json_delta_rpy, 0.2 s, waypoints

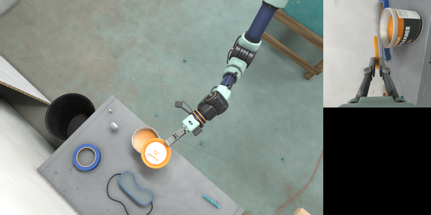R 663 49 132, 96 -17 -24, -24 4 -97, 9. Base. Camera 840 165 1230, -23 -20 -95, -66 75 0

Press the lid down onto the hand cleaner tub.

{"arm": {"position": {"x": -2.8, "y": -23.9, "z": -2.0}, "rotation": {"roll": 0.0, "pitch": -0.1, "yaw": -0.1}, "grip": 0.00}, "base": {"forward": -0.2, "left": -0.1, "turn_left": 0.0}}
